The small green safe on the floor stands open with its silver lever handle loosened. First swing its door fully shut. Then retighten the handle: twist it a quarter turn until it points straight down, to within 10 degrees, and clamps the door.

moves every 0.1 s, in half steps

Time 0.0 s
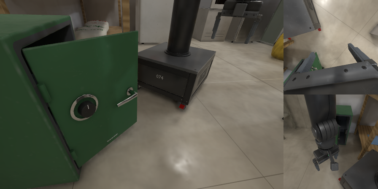C535 R589531394500600501580501441110e581371395

R500500500500500500460
R486500494499504503460
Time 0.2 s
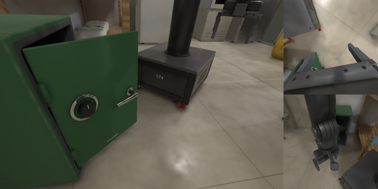C535 R589531394500600501580501440110e581371395

R466500487498508505460
R440500477498512508500
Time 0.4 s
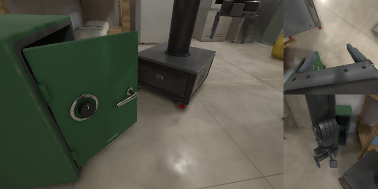C535 R585531393497600500578502438098e581371395

R416502470497518511460
R400502465496522514460
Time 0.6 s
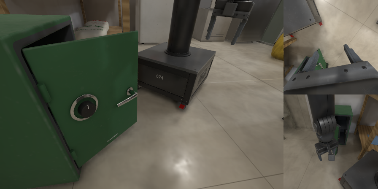C535 R575532389493600499573504432080e579371394

R393502462497522515460
R392502460495522516460
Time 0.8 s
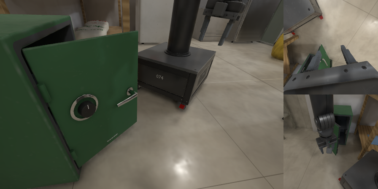C535 R564532385488599499568508427062e578372394

R392502460495524516460
R391502461495524516460
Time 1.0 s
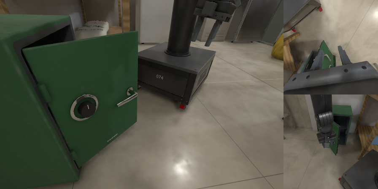C535 R553532381482598498560510421044e579374394

R392502463495524516460
R392502463495524516461
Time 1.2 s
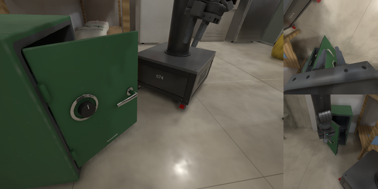C535 R541532377476597498553511416026e581377393

R392502463495524516500
R392502460495522516500
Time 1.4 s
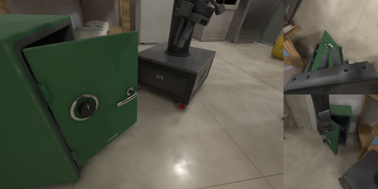C535 R530533373471596499545513411008e583382392

R391502461495522516500
R392500463495524516500
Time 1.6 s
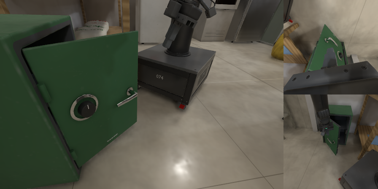C535 R519533369466594500537514408000e585389392

R392500463495524516500
R394500463495522516500
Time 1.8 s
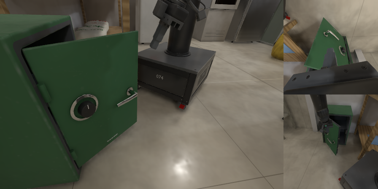C535 R508533365461592502528514405000e586397391

R400502465495522516500
R417500472496518514500
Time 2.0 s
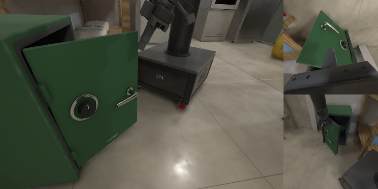C535 R498533362456590504520514403000e586405391

R439500478496512509500
R462498488498508505500
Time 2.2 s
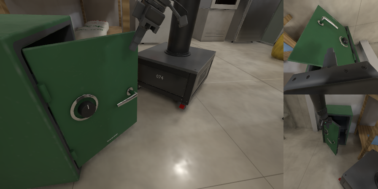C535 R492533360454589505516513402000e584410391

R484500495499504503500
hold
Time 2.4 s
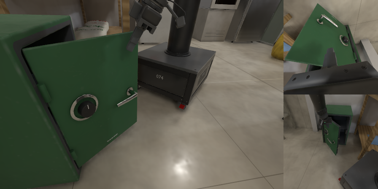C535 R491533359453588505514513402000e583412391

hold
R496500502
R485510510e490510498
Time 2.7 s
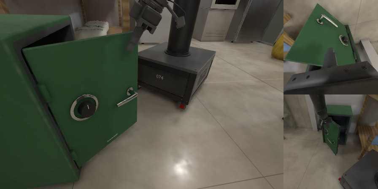C535 R491533359453588505515513402000e583412391

R468522521499498503500
R453520534497498504500
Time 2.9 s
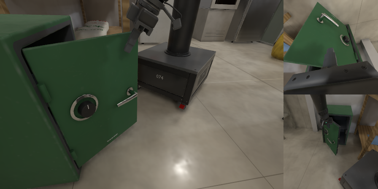C535 R488535361453588505515513402000e581414391

R446512543497498504500
R444504544496498505500
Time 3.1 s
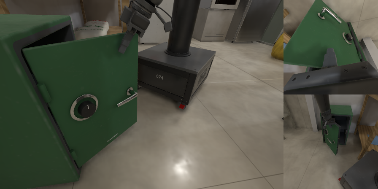C535 R482537366451587504515513402000e576413390

R443502542495498507500
R430502547490500510500
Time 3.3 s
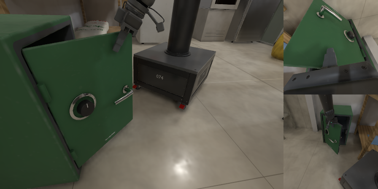C535 R476537370449586501516511402000e569410389

R419500548487500514500
R405498544483500516500
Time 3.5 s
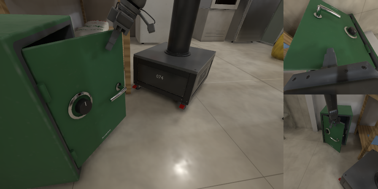C535 R468537375445584497516507401000e555404389

R402498537481500515500
R396496526475500513500
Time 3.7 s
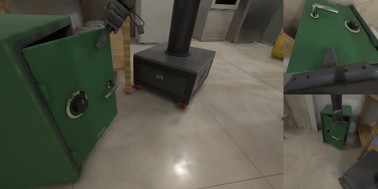C535 R458537379441580492516501401000e535398392

R398498518476500510500
R409498508478500510500
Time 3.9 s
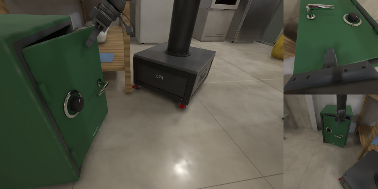C535 R448537381437577485516493401000e520397398

R426500501480502506500
R444500498484502504500
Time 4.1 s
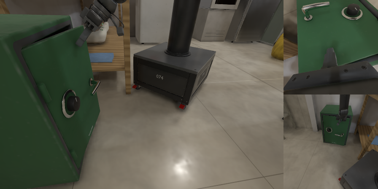C535 R440537381435574480515487402000e511398403

R458498498488500504500
R470498495492500502500
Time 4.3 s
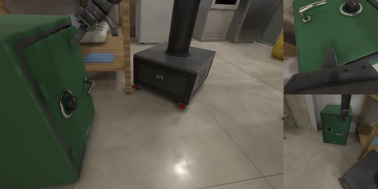C535 R435537381434572477515483403000e506399405

R476498497494500501500
R478500496496500500500
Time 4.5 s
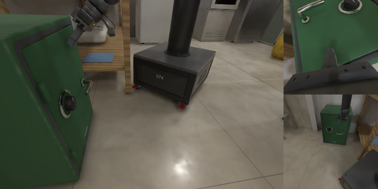C535 R433537381434571476515481403000e504400407

R483500498
R486500496
